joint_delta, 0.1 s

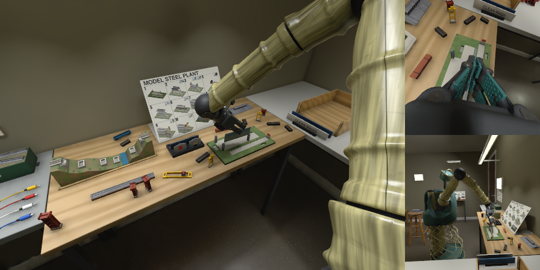R joints 141 30 18 117 87 79 145, 678 -432 106, 9 -74 -67, -99 -12 0, 2. Torso joints 533. Base. Head -22 38. Camera 131 -33 574, 73 -30 -61, -38 -93 0

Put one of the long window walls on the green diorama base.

R498498500501498501505498 B500500500
